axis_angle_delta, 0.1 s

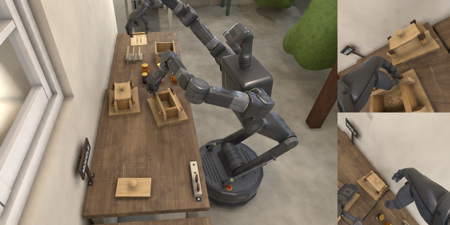R 559 -248 422, 0 1 -100, 99 17 0, 69, tips 15 5 125, 24 89 126, 6 89 125, -10 40 66, -21 39 59. L 515 -144 112, -1 2 -100, -98 -18 1, 8, tips 15 -33 125, 24 -56 127, 6 -58 126, -10 -42 56, -22 -42 51. Base. Camera 693 1004 1035, -16 -71 -69, -97 23 -1

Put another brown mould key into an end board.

right position: 0.0 0.0 0.0; thumb: 0.0 0.1 0.0; index: 0.0 0.0 0.0; middle: 0.0 0.0 0.0; ring: 0.0 0.0 -0.1; little: 0.0 0.0 0.0
left position: -0.3 2.3 3.3; rotation: 0.10 0.06 -0.99 0.8; gripper: 2.3; thumb: 0.0 0.8 -0.1; index: 0.0 -1.3 0.0; middle: 0.0 -0.8 -0.1; ring: 0.0 0.1 0.4; little: 0.0 0.1 0.3
base: 0.0 0.0 0.0
